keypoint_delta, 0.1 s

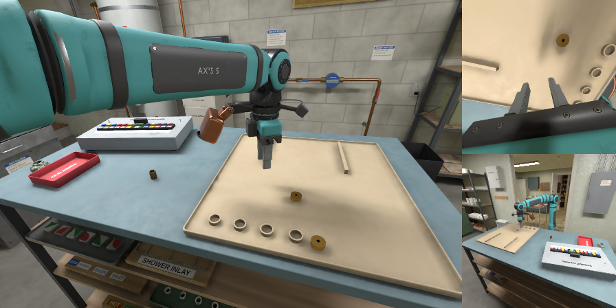R 71 292 482, 0 100 1, 15 1 -99, 38. Base. Camera 1268, -3 49 87, 100 6 0

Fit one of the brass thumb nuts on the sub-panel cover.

R548511461501501498502500498 B500500500
